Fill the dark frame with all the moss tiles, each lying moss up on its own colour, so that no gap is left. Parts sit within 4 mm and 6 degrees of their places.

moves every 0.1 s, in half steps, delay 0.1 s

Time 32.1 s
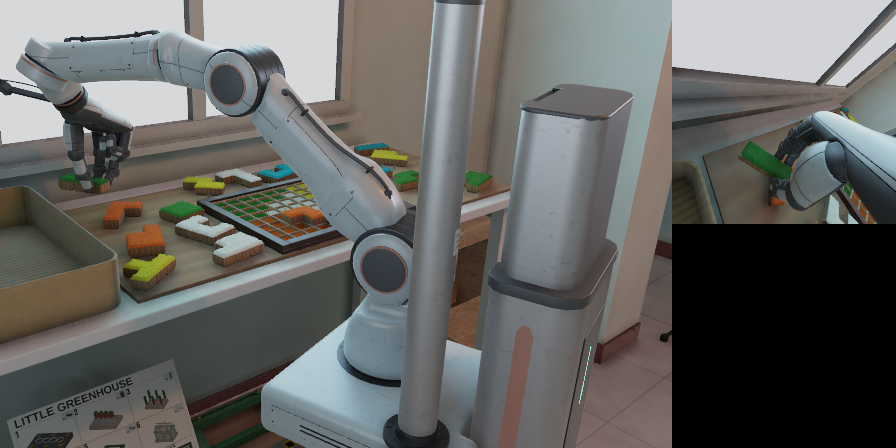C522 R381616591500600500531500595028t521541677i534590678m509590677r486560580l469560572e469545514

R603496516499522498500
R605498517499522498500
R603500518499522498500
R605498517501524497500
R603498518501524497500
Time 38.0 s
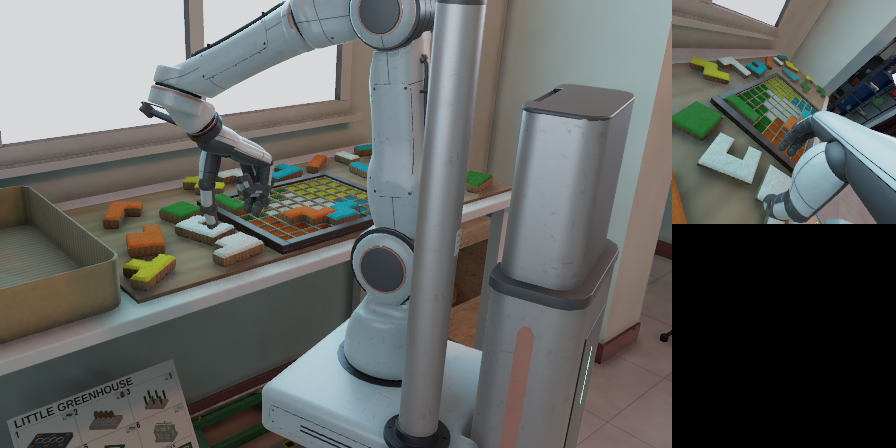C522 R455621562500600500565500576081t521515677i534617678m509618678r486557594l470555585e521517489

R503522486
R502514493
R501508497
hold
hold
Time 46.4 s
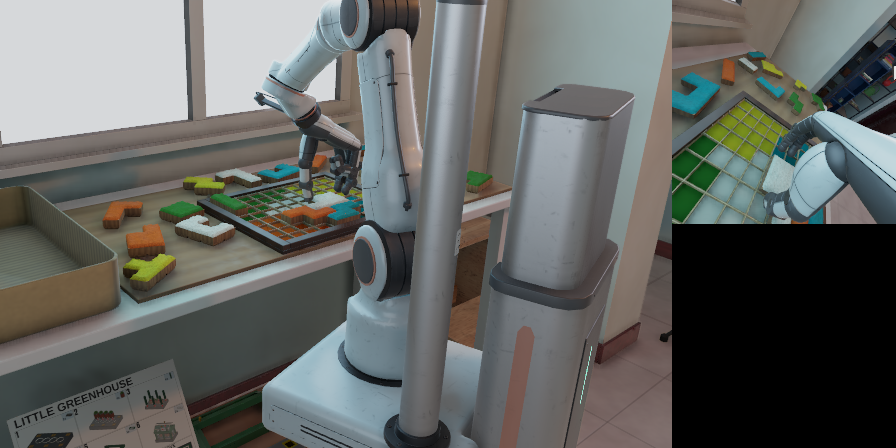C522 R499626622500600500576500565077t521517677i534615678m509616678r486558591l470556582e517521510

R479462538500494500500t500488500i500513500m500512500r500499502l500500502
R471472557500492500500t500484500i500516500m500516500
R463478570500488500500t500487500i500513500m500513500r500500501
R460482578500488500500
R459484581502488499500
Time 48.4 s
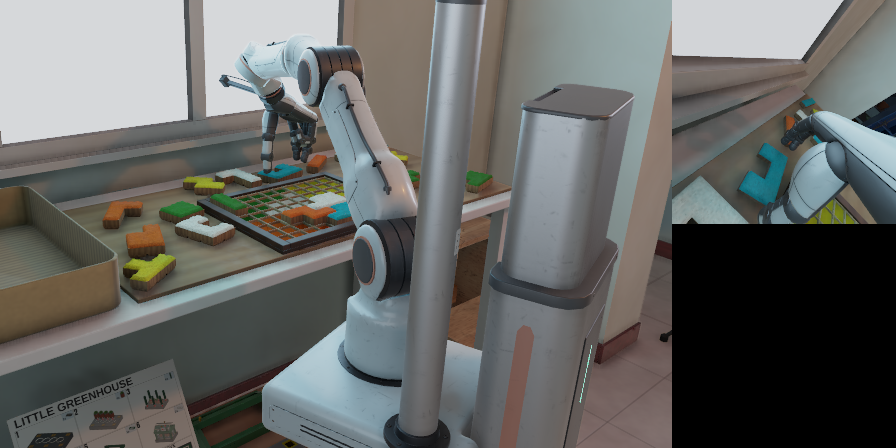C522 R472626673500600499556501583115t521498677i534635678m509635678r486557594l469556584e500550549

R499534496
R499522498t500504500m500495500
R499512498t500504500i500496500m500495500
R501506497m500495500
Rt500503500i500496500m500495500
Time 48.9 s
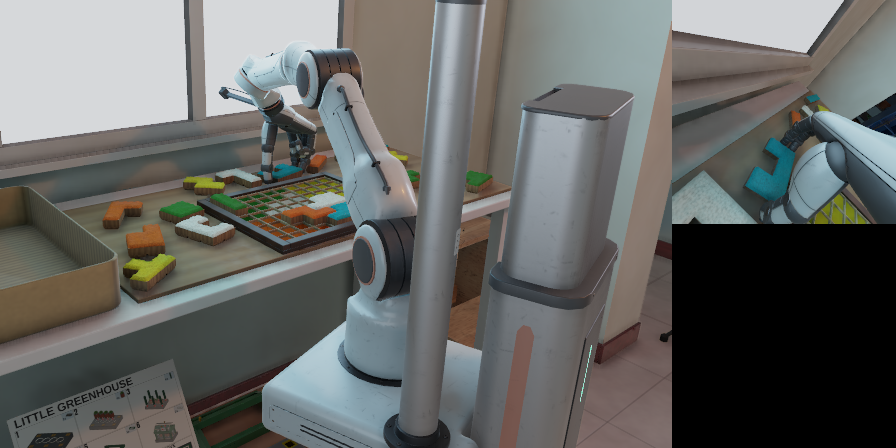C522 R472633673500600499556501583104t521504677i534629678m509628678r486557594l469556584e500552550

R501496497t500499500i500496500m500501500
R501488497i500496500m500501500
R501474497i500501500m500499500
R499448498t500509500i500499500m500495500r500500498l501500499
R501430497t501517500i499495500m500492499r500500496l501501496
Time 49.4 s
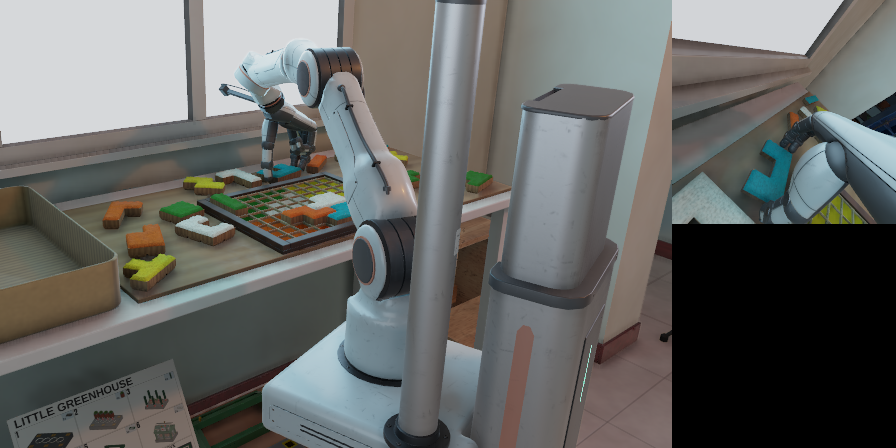C522 R472630673500600499556501583102t521503677i534627678m509627678r486557594l469556584e500551549

R501438497t501521500i499490500m500490499r500500496
R501460497t501519499i499488500m500489499r500500496l501501496
R499482498t499497500i501499500m500498501r500500503l500499504
Rt499497500i501497500m500496501l500499504
Rt499501500i501495500m500496501l500499504
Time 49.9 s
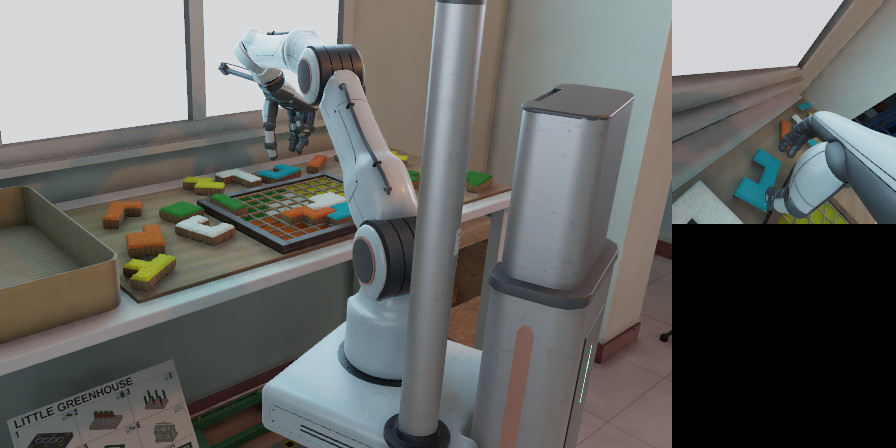C522 R472619673500600499556501583073t522522677i533617678m509615678r486557591l470556582e500550549

Rt500503500i500495500
R501496497t500504500i500495500m500495500
Rt500491500i500505500m500507500
Rt500486500i500511500m500513500
Rt500481500i500517500m500518500
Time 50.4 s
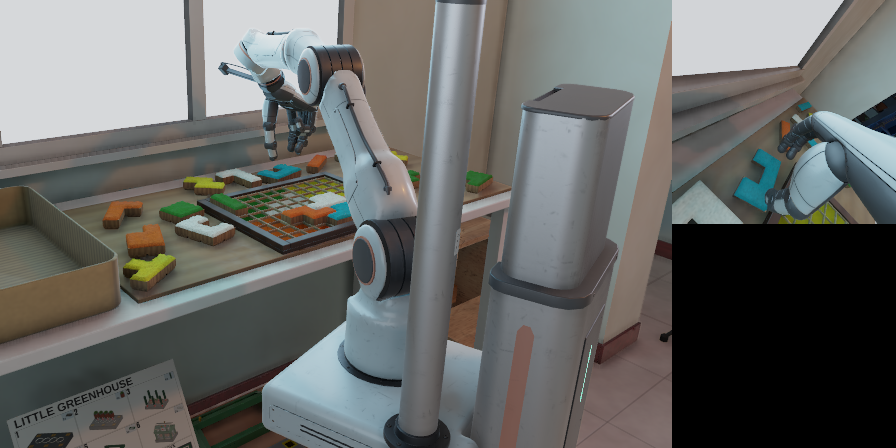C522 R472619673500600499556501583072t521520677i534614678m509613678r486557593l470555584e500550549

Rt500482500i500518500m500518500
Rt500487500m500513500
hold
hold
hold
hold
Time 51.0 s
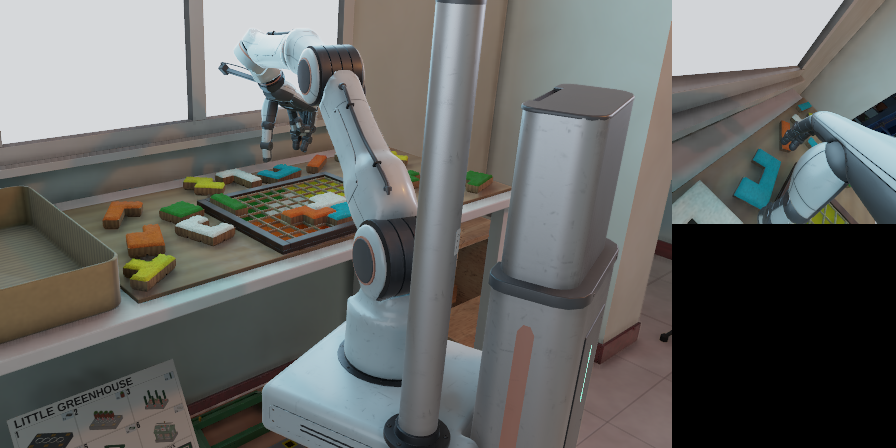C522 R472619673500600499556501583116t521498677i534634678m509635678r486557593l470555584e500550549

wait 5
R495512498500496500500
R490526497502492499500
R495536498
R499536498500498500500t500502500i500499500m500498500
R501530497t500504500i500497500m500495500
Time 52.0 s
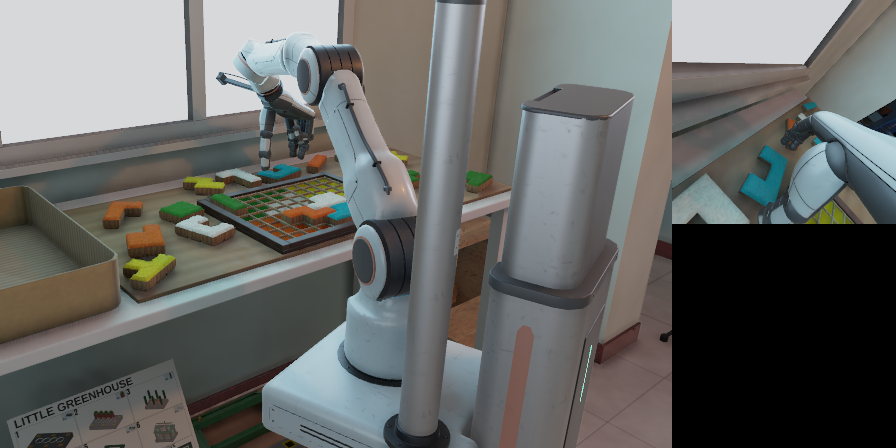C522 R471625673500600500553500585116t521498677i534634678m509635678r486557593l470555584e500550548

R501524497
R501520497t500504500i500497500m500495500
R501520497t500503500i500497500m500495500
R501514497t500503500i500497500m500495500
R501506497t500503500i500497500m500495500
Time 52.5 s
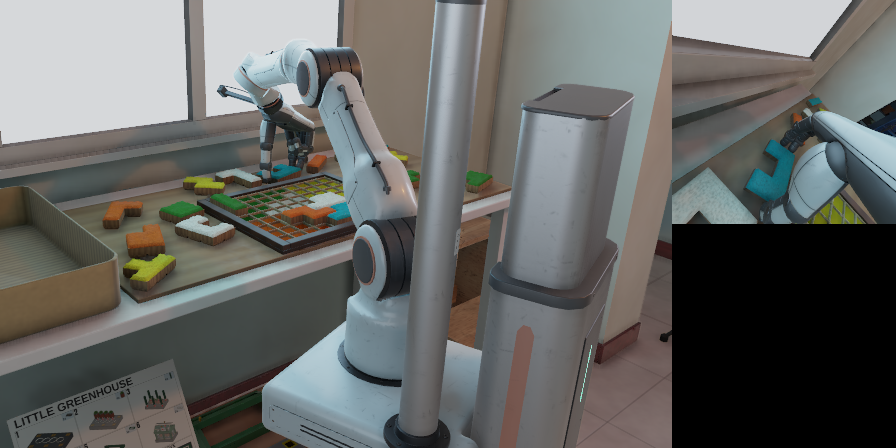C522 R471632673500600499553501585104t522504677i534630678m509628678r486557593l470555585e500551549

Rt500499500i500497500m500501500
R499496498i500497500m500501500
R499488498i500497500
R501474497i500501500
R501448497t500507500i500498500m500496499r500500499l501500499
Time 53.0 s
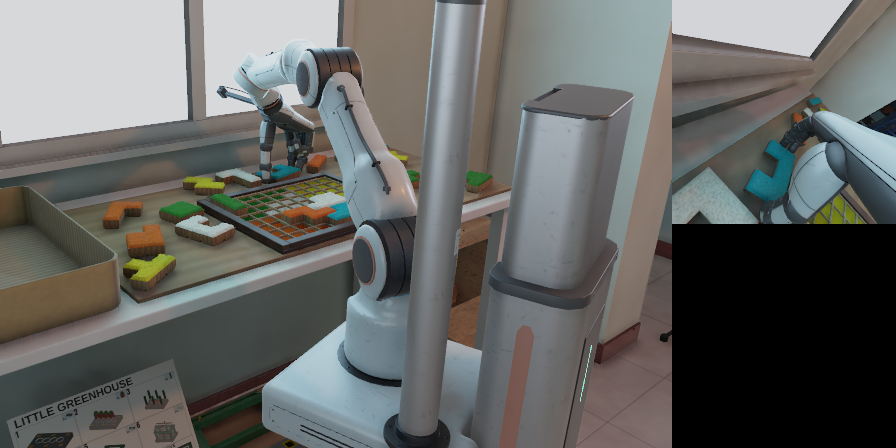C522 R471632673500600499553501585103t522503677i534626678m509627678r486557593l470555585e500551549

R501428497t500515500i499495500m500492499r500500496l501500496
R501438497t500521500i499490500m500490499
R499460498t500499500i500500499m500499501r500500502l500500502
R499486498t500497500i501498500m500497501
Rt500500499i501496500m500495501l500500503
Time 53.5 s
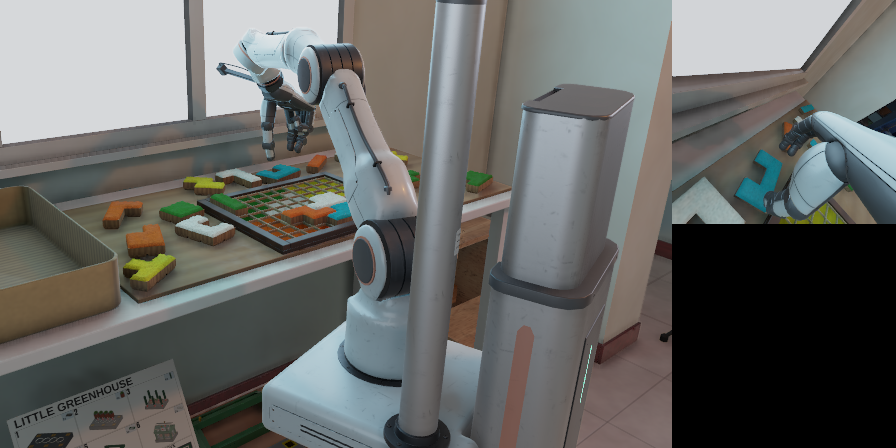C522 R471618673500600499553500585084t522516677i533621678m509620678r486557592l470555583e500549548

R501498497t500502499i500495500m500495500
Rt500504500i500495500m500495500
Rt500504500i500495500m500494500
Rt500496500i500504500m500506500
Rt500489500i500512500m500514500
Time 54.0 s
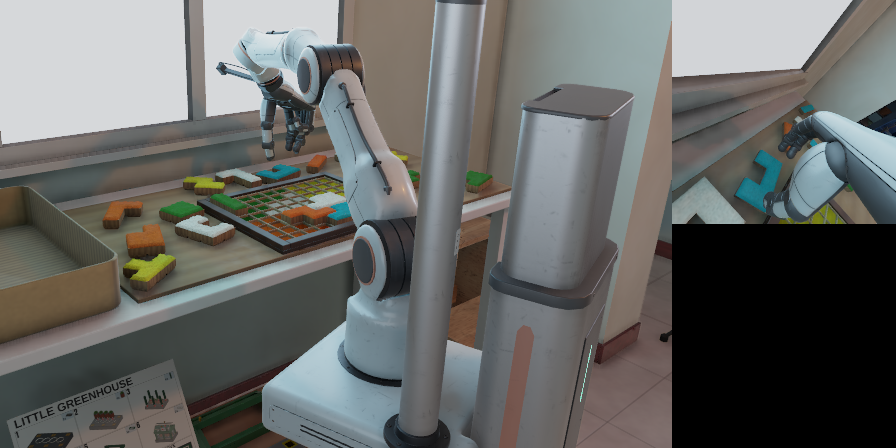C522 R471618673500600499553501585072t522519677i534614678m509611678r486557594l470555585e500549548

Rt500483500i500517500m500519500
Rt500484500i500515500m500516500
hold
hold
hold
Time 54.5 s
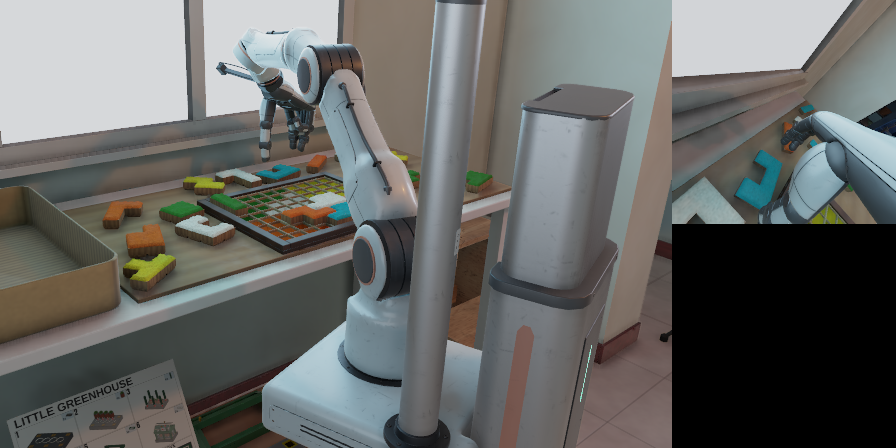C522 R471618673500600499553501585115t522498677i534634678m509635678r486557594l470555585e500549548

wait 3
R502512493
R505528490
R503538492
R503538497t500503500i500498500m500498500
R501532497t500506500i500496500m500496500
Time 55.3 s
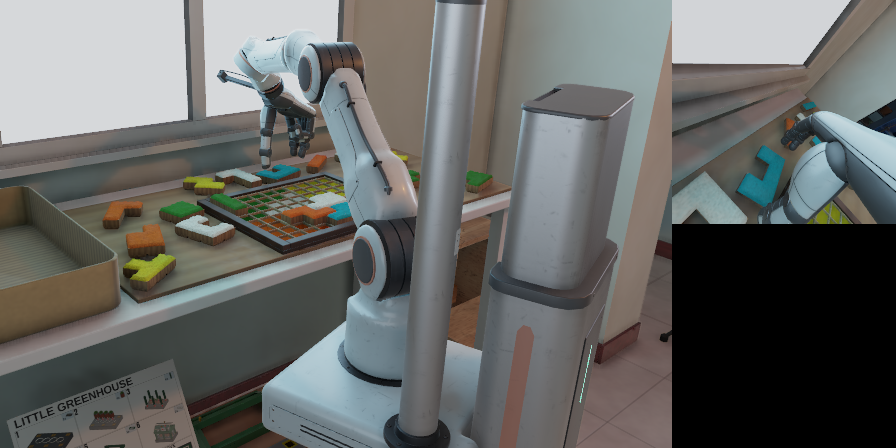C522 R471624672500600499553501585116t521498677i534635678m509635678r486557594l470555585e500549548

R501524497i500496500
R499520498t500505500i500496500m500496500
R499520498t500505500i500496500m500495500
R501512497t500505500i500496500
R501504497t500501500i500496500m500495500
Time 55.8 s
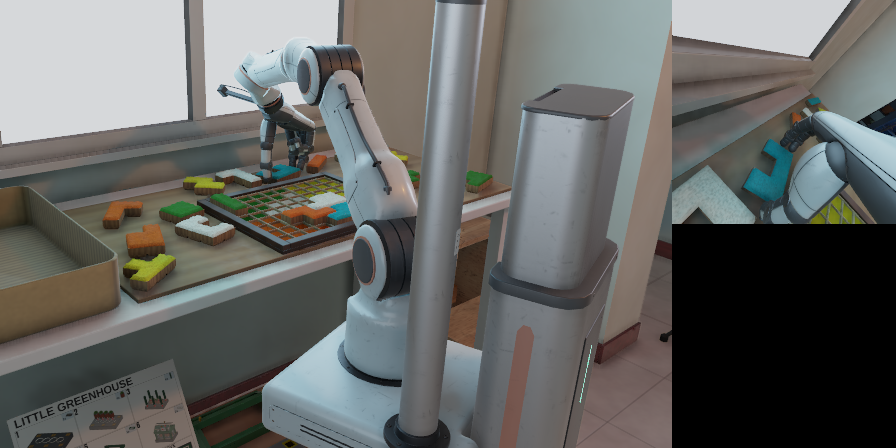C522 R471632672500600499553501585103t522505677i534629678m509629678r486557594l470555585e500550549

R501500497t500504500i500499500m500498499r500500499
R501498497t500512500i499496500m500495499r500500496l500501497
R501488497t500521500i499493500m500493499l501501496
R499474498t500522500i499491501m500491500r500500496
R499448498t501523499i500488500m500488499r500500496l501501496
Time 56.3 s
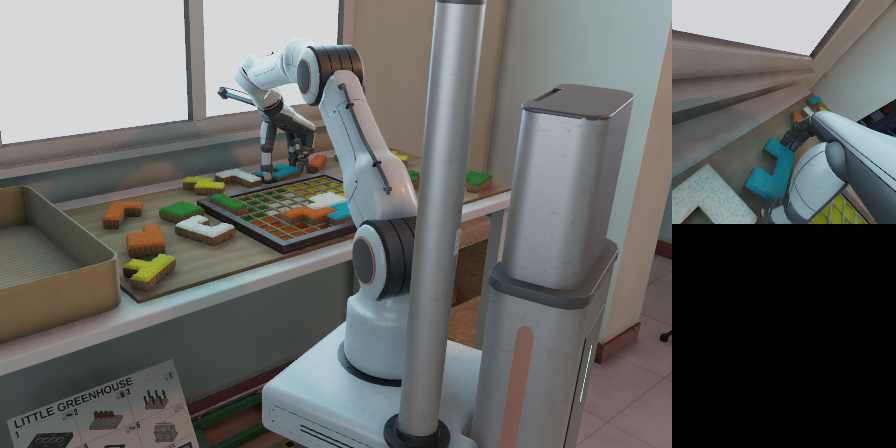C522 R471632672500600499553501585099t522507676i533627678m509627678r486557591l470556582e500550548

R501430497t501522499r500500496
R501436497r500501496l501501497
R501462497500498500500r500501496l500501497
R499484498
R501494497500500500500r499501496l500501497
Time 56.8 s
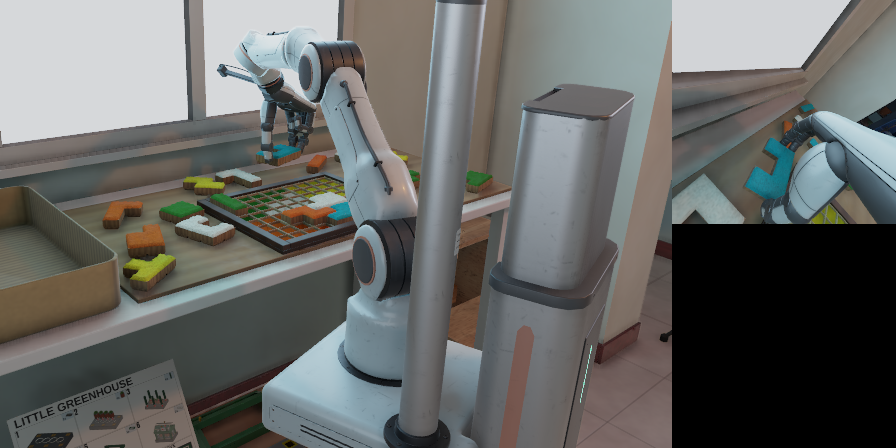C522 R471619672500600499552500585098t521508676i534627678m509627678r486558585l470558577e501548547

R501498497
Rr500501497l500501497
R501494497500502500500r500502498
R509488490500510500500
R516482481500518500500
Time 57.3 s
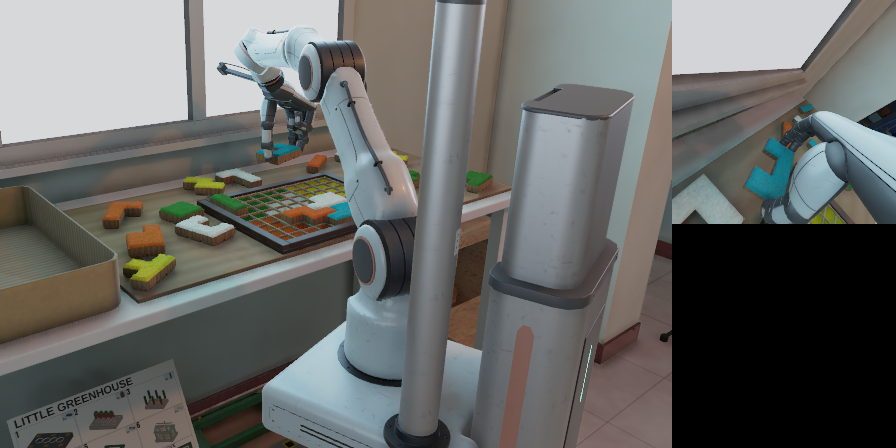C522 R471618672500600499553501585098t521508676i534627678m509627678r486559581l469559573e501548547

R523486472500528500500
R527492466500534500500
R529498465500536500500
R531500464499536498500
R531498464497536499500
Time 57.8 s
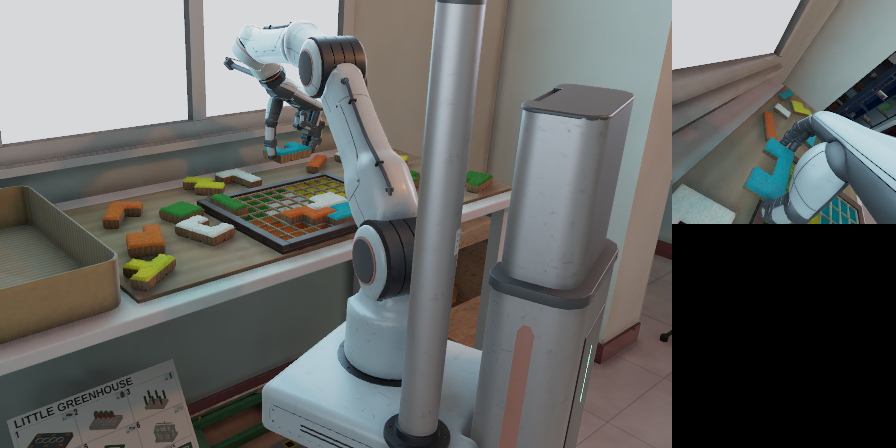C522 R477616665499600500573500568098t521508676i534627678m509627678r486560580l469559573e501546545

R533498463497538499500
R534498465497538499500
R533500463497538499500
R531500464497538499500t502522499r499501499
R533500463497538499500
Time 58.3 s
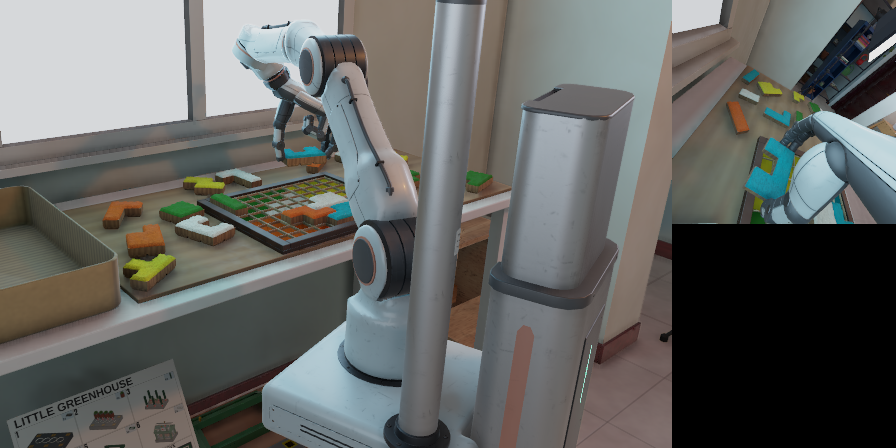C522 R486616656499600500592501539098t521508676i534627678m509627678r486560580l469559573e501545545

R533500463497536499500
R531500464497536499500
R531498464497538499500
R531500464497538499500
R534500465497536499500
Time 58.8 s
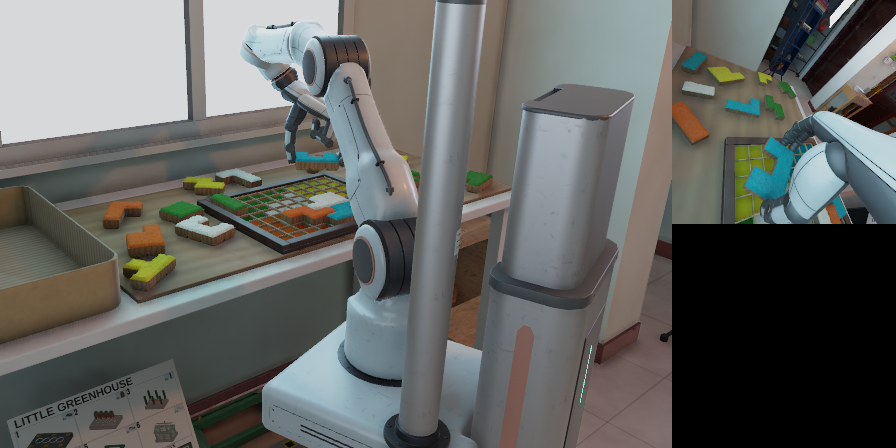C522 R494616647499600500600501504098t522508676i534627678m509627678r485561580l469559572e502545545

R533500463497536499500
R533498463497538499500
R531498464498538501500
R533500463498538501500
R533500463497536499500
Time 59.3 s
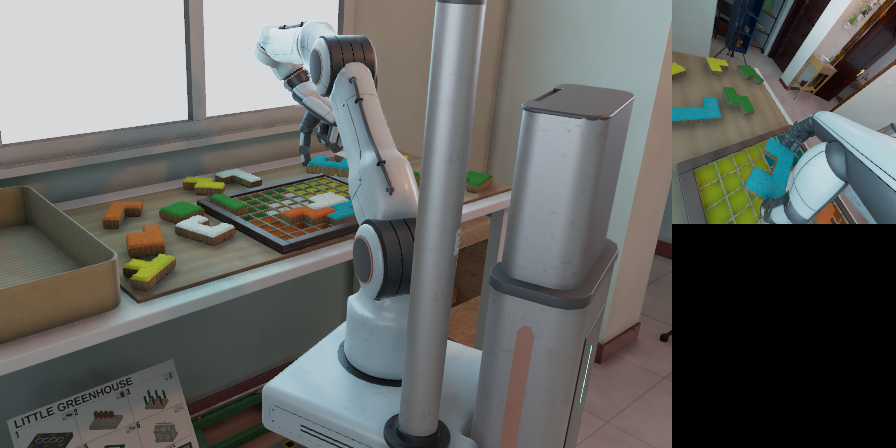C522 R502616638499600500595501469098t522508676i534627678m509627678r485561580l469559572e506545546

R533500463497538499500
R531500464498538501500
R531508464498536501500
R532518466497536499500
R527522470497530499500
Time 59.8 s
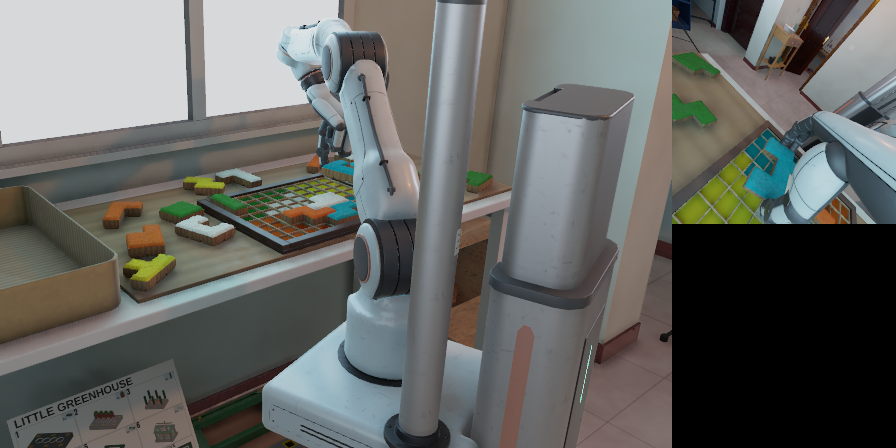C522 R511616629499600500579501439098t522508676i534627678m509627678r485561580l469559572e511543546

R519518477498522501500
R509516486500512500500
R504514494
R501510497
R501506497
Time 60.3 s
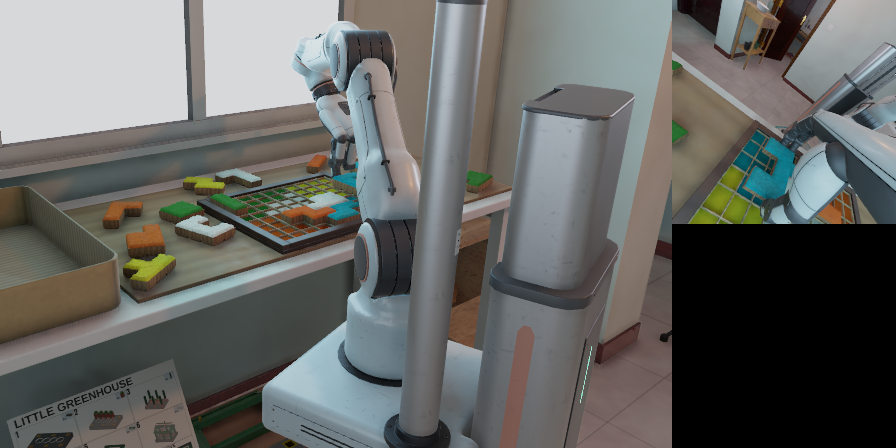C522 R515622625500600500567500426098t522508676i534627678m509627678r485561580l469559572e513543547

hold
hold
hold
R501506497
R502516499500502500500
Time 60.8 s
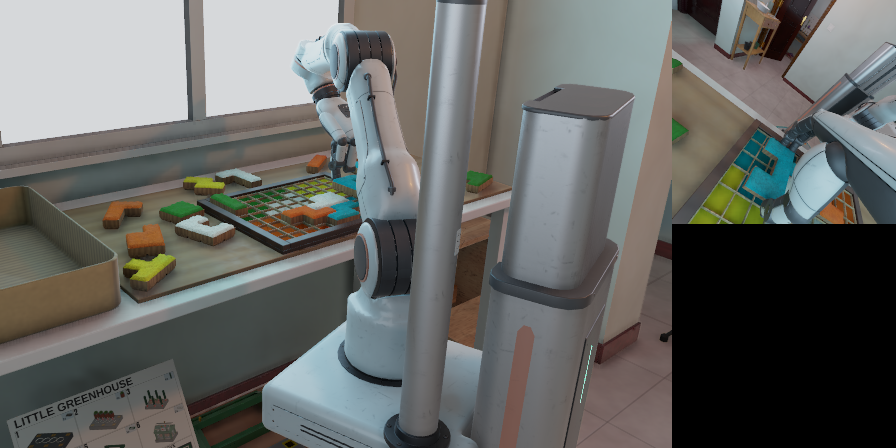C522 R515623625500600500567500426098t522508676i534627678m509627678r485561580l469559572e513543547

R499524496
R495524493
R496518495
R499514496t501517500i499492501m499492500
R501510497t500506500i500497500m500497500
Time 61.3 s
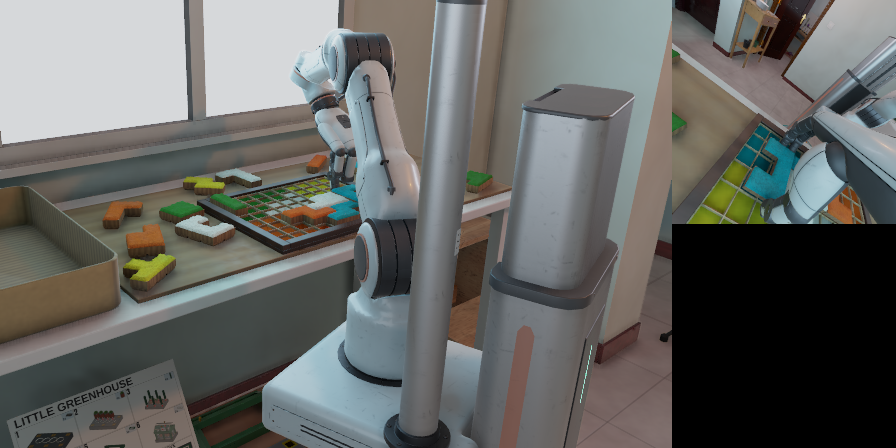C522 R515629624500600500566500425098t522507676i534627678m509627678r485561580l469559572e513544548

R501504497t500499500i500501500m500501500
Rt500498500i500501500m500501500
Rt500498500i500502500m500502500
Rt500498500i500502500m500502500
Rt500494500i500505500m500505500r500499502l500499502
Rt500495500i500503500m500504500r500500505l500500504
Rt499497500m500502500r500498505l500499505
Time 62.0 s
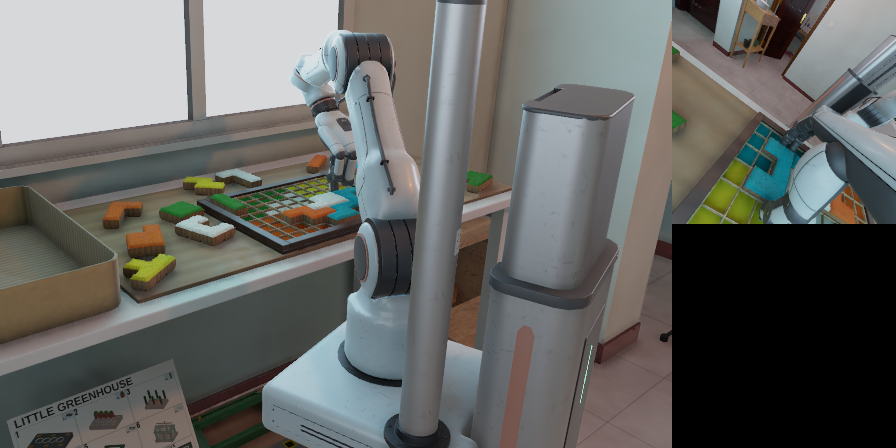C522 R515631624500600500566500425107t522503676i534631678m509631678r485561580l469559573e513544548

R499492498r500498509l502496506
R499480498l501497507
R495466493500498500500r500499507
R489456489500496500500t500502500i500499500r500499504l501500504
R475454480500490500500t500507500i500493500m500494500
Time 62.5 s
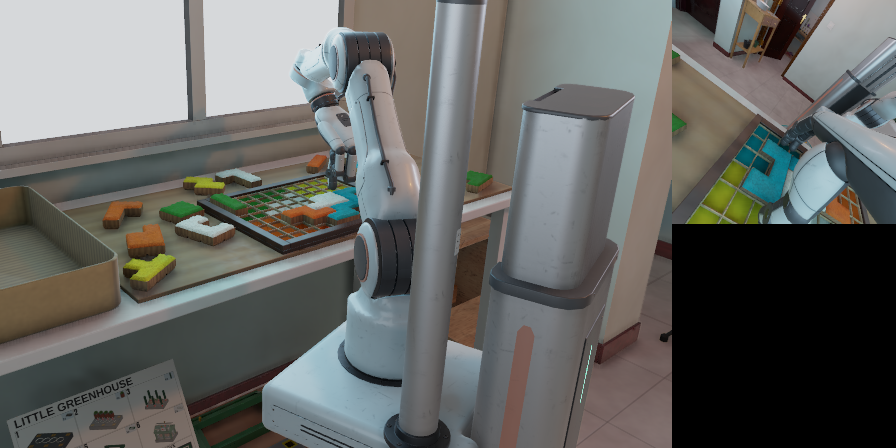C522 R514627624500600500567500426112t521500676i534632678m509633678r486558591l469556582e513543547

R458460469500486500500t500513500i500488500m500488500
R440468457500482500500t500513500i500488500m500488500
R428476447500476500500t500502500i500499500m500499500
R418482440500472500500t500507500i499497500m500498500r500500499l500500499
R416488438500472500500t500502500i500497500m500497500r500500501l500500501
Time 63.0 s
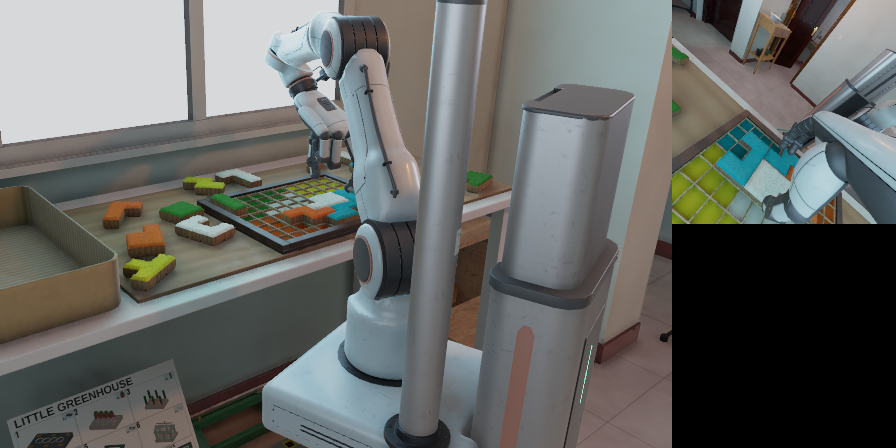C522 R501617615499600500577501437087t522513676i534620678m509622678r486557593l470555584e509536537

R414492439498472501500t500504500i500497500m500497500r500501500l501500500
R414496439498472501500t500511500i500493500m500493499r500501497l501501497
R416498438498472501500t500502500i500499500m500499500r501500500l501500500
R414498439500472500500t500498500m500499500r500499501l500500501
R414498439500472500500
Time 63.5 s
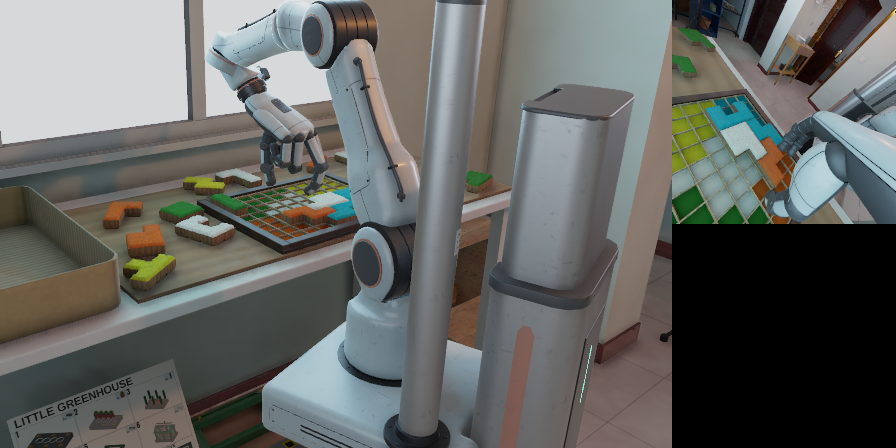C522 R478616598500600500592500460073t522521677i534615678m509617677r486558592l470556583e502530524

R417498440498472501500
R416498438499472503500
R417498440499472503500
R414498439499472503500
R414498439499472503500
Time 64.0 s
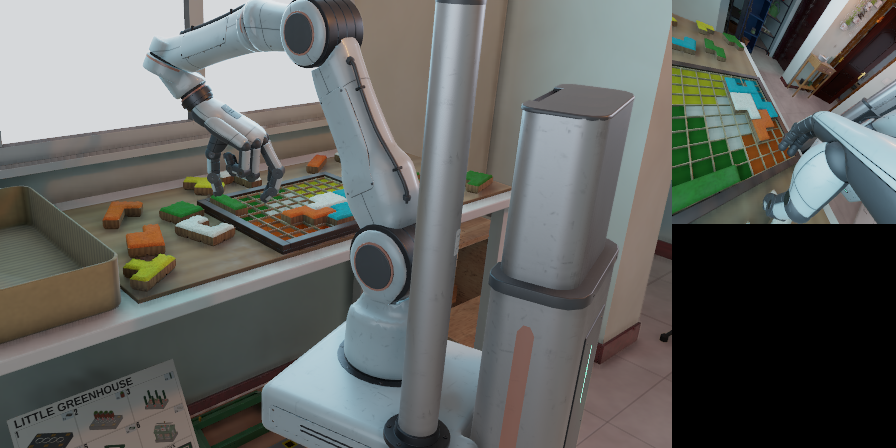C522 R454616582501600500599499486080t521516677i534617678m509618678r486557594l470556585e495528514

R416498438499472503500
R417500440498472501500
R417506442498472501500
R420514443499472503500
R428520449500474504500
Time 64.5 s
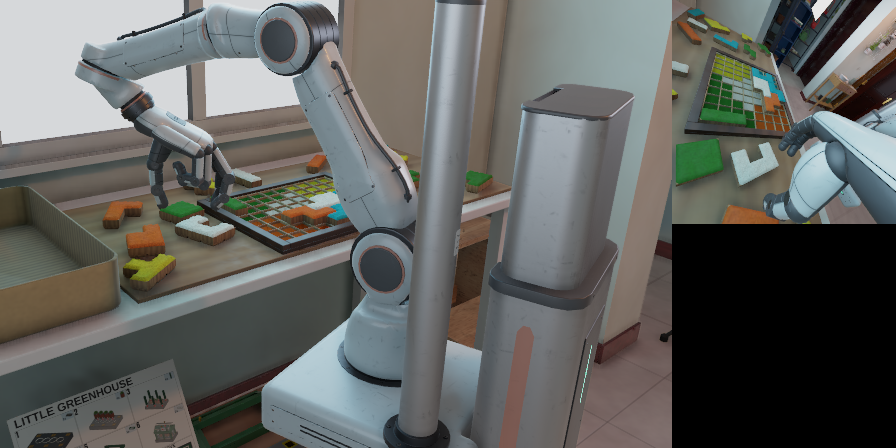C522 R430616565501600500599499514081t521516677i534617678m509618678r486557594l470556585e486530508

R434526453499478503500
R449526464499482503500
R468526478499488503500
R485520489499494503500
R494514496
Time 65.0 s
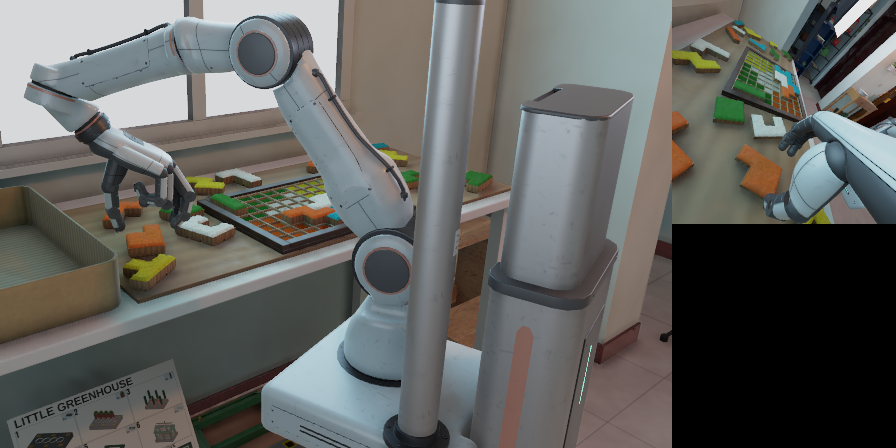C522 R414623553501600500595499532081t521516677i534617678m509618678r486557594l470556585e478534504

R500506500
R503500501501500502500
R503498501
hold
hold
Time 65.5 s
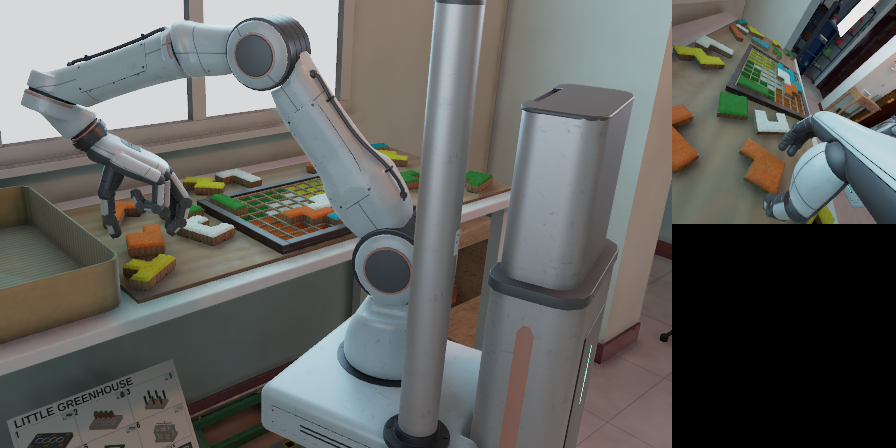C522 R413626553500600500594500533081t521516677i534617678m509618678r486557594l470556585e478535503

hold
hold
R503500503
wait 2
R503500501t500501500i500499500
R504512499t500505500i500495500m500495500
R504526499
R503528497t500505500i500495500m500495500
